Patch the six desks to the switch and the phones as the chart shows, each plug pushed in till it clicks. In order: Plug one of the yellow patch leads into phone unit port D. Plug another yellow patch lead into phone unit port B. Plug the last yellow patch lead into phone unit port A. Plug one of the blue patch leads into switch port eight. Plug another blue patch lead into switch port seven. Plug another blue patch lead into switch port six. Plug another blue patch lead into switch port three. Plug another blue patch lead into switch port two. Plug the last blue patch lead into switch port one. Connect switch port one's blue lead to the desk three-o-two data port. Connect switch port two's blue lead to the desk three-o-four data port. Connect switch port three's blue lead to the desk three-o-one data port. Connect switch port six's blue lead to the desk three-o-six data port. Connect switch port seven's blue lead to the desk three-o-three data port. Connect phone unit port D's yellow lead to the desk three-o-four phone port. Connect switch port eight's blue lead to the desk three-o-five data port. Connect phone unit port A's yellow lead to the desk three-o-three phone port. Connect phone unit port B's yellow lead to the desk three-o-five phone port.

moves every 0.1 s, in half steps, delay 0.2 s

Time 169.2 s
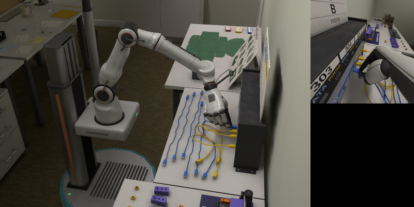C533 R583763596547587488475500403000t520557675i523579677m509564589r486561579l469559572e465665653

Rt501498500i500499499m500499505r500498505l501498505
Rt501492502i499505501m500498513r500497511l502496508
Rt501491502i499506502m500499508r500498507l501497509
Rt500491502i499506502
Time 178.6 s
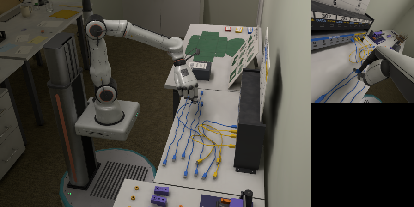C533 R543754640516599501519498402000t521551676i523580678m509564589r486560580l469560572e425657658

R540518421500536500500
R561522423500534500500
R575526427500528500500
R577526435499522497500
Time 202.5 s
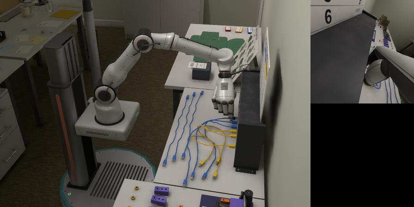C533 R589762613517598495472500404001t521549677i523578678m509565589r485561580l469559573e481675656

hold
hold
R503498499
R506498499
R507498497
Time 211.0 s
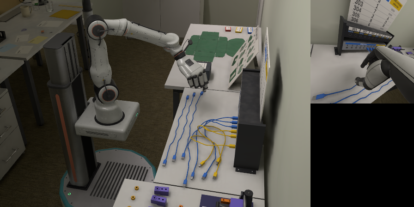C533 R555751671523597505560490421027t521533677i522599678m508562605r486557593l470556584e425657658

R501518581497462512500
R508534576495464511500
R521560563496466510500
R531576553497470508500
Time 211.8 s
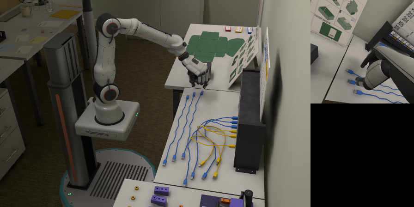C533 R558768701505600503591497459027t521533677i522599678m508562605r486557593l470556584e440658665

hold
hold
hold
hold
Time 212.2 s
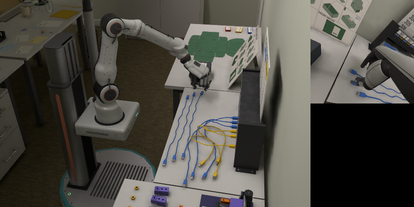C533 R560771702504600504592498461027t521533677i522599678m508562605r486557593l470556584e443659667

hold
R501500498
hold
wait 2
R500504500t500507500i500495500
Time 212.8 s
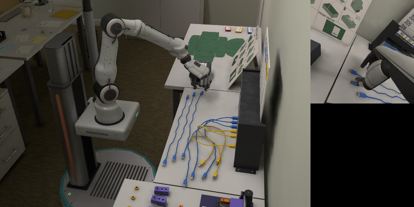C533 R560772702504600504592498461027t521533677i522599678m508562605r486557593l470556584e444659667

R503512502i500490500
R507516504i500495500
R507516504t500505500i500494500
R503516502501500498500t500500499i499499500
R502516501t500505499i500493499m500500499r500500499l500500499
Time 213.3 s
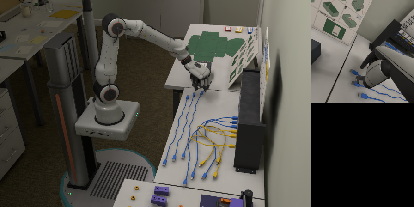C533 R561774702504600504592498461017t521539677i522592678m508562605r486557593l470556584e446659668

R500518500t500502500i500498500m500500501r500500501l501500500
R499518502t500504500i500495499m500499500r499500500
R499516502t501510498i502489497m500500496r500500497l501500497
R500512500t499500500i500501500m499500500r499500500l500500501
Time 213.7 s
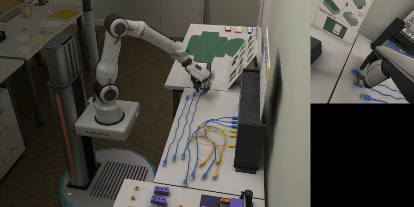C533 R562778703504600504592497461010t522543676i522588678m509562605r486557593l470556584e448660669

R498508499r500500501l500500501
Ri499508502
Rt500495501
Ri500502500
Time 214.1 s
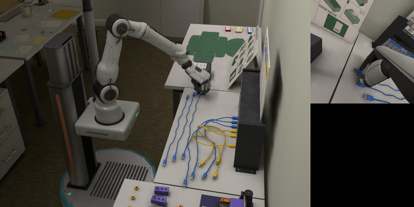C533 R562781704505600504592497461006t522547676i523586677m508562605r486557593l470555584e450660670

Rt500499501i500498500
Rt500502501i500496500
Rt500503501
Rt500504500i500495500m501500500
Rt500505500i500495500
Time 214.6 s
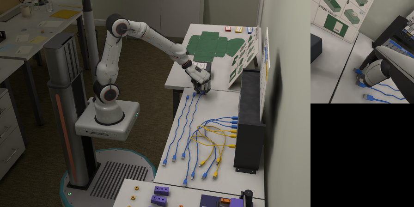C533 R562781704505600504592497461006t522547677i523586678m508562605r486557594l470556585e450660670

Rt500506500i500495500
Ri500497500
Rt500505498i500495498
Rt501512496i502488496m500500496r500500496l500500497
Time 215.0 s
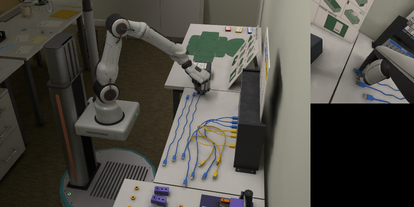C533 R562780704504600504592498461001t522549678i523582679m509562605r486557594l470556585e450660670

Rt502519493i503481493l501500496
Rt502521493i503482493m500500495r500500496l501501496
Rt502521493i503481493m500500495r500500496l501501496
Rr500500496
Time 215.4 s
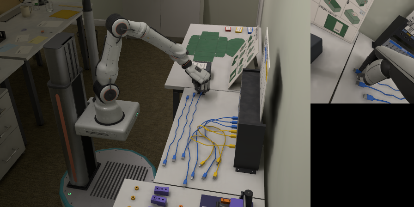C533 R562781704504600504592498461000t522550677i523580678m509562602r486557590l470556581e450660670

Rm500500496r500501496l501501497
Rm500500496r500501496l500501497
R499500497
R499490497m500500496r500501496l500501497
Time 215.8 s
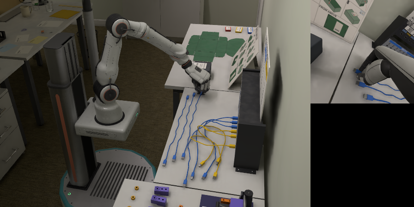C533 R562781704505600504592498461000t522550677i523580678m509562597r486557586l470557577e450660670

R499478497m500500496l500501497
R496460495500504500500
R494450491501512498500m500501497r499502498l500501498
R490448486501522498500
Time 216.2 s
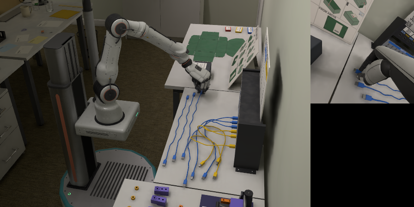C533 R562778703504600504592498461000t521550677i523580678m509563592r486558581l469559574e449660670

R486454481501532498500
R484456476501536498500
R484462473501536498500m500500499r500501499
R484466469501536498500
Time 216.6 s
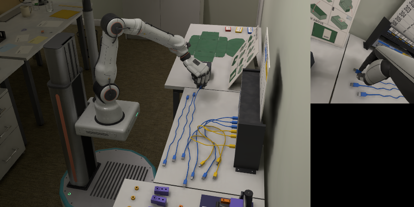C533 R560767700507600504583496444000t521550677i523580678m509564590r486560580l469559572e444659668

R483474463501538498500
R483482456501538498500
R484486454501536498500
R484490450501536498500
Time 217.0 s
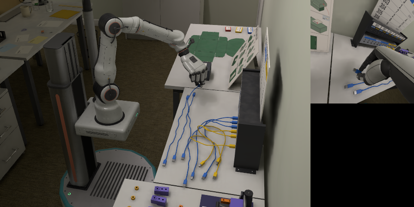C533 R557761693511599504564496424000t521550677i523580678m509564589r486561579l469559572e441658667

R483494444501538498500
R483498444501538498500
R483498444501538498500
R487498442501538498500
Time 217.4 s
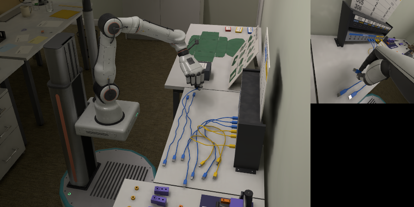C533 R553759682514599503541497409000t522550677i523580678m509564589r486561579l469559572e441658666

R491498440500538500500
R504500438500536500500
R518504434501536498500
R542506427501536498500
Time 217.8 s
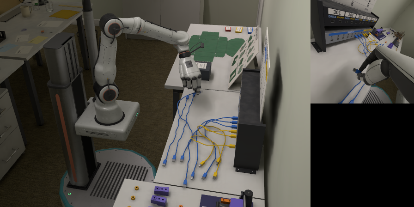C533 R551759670515599500514498401000t521550677i523580678m509564589r486561579l469559572e442658665

R560508427499534497500
R575510434499530497500
R580510442499524497500
R565508454499516497500
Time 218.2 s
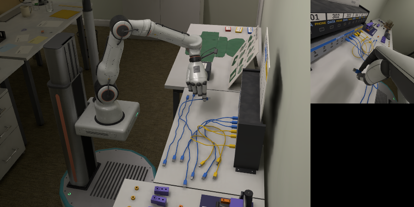C533 R562760655517599497488499401000t521550677i523580678m509564589r486561579l469559572e454661666

R545504467499510497500
R522500483
hold
hold
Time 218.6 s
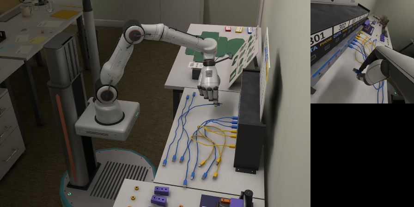C533 R575762646517599496476500403000t522550677i523580678m509564589r486561579l469559572e469667666

hold
R498498499
hold
R501498498
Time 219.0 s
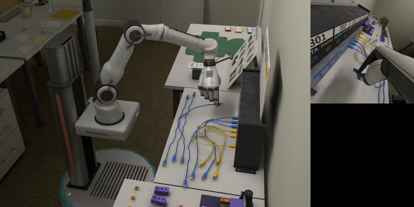C533 R575762646517598496477500403000t521550677i523580678m509564589r486561579l469559572e470668666

R512498496
R527498491500502500500
R545498486
R557498482500502500500
R551498483
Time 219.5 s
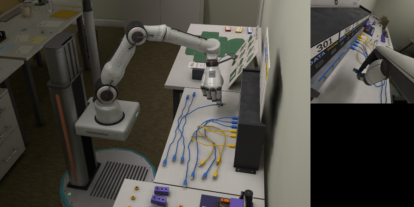C533 R579762645517598495476500403000t521550677i523580678m509564589r486561579l469559572e472669666

R534498488
R516496494501500498500
hold
hold
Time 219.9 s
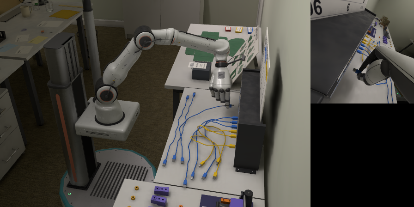C533 R589762642516599495475500403000t521550677i523580678m509564589r486561579l469559572e482676666

hold
hold
hold
R497498501
hold
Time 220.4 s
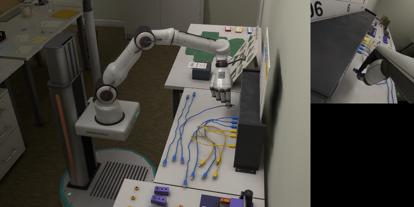C533 R589762642517598496475500403000t521550677i523580678m509564589r486561579l469559572e482676666

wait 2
R505496496
R514496492
R517498492
R516500494
R513498494
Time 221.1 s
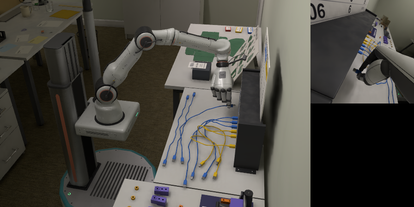C533 R591761641517598496475500403000t521551677i523580678m509564589r486561579l469559572e483677666

R510496495
R507496497
R507498497
hold
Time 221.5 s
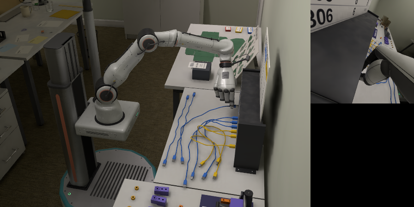C533 R594761640517599496475500403000t521551677i523580678m509564589r486561579l469559572e486679666

hold
R498498499
hold
hold
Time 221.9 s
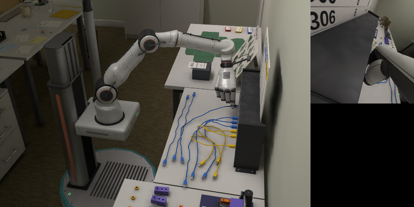C533 R595761640517599496475500403000t521551677i523580678m509564589r486561579l469559572e487680666

R501498498
R504498498
R507498497
R507498497
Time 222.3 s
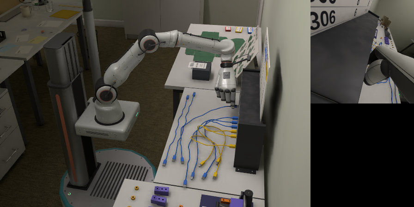C533 R596762640517599496475500403000t521551676i523580678m509564589r486561579l469559572e487680666

R507498497
R504498498
hold
hold
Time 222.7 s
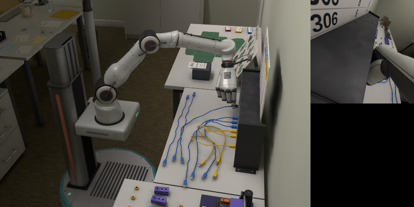C533 R596761640516599496475500403000t520551676i523580678m509564589r486561579l469559572e488681666

hold
R498500499t503515496i502485495
Rt501505499i501495499
Rt500499500i500501500
Rt500499500i500501500
Rt500498500i500502500
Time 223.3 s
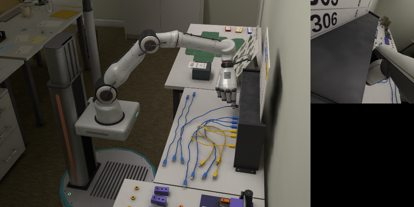C533 R596761640517599496475500403000t520551677i523581678m509564589r486561579l469559572e488681666

Rt500498500
R498498499t500496499i499504499
hold
Rt500499500m500499502r500499502l500499502
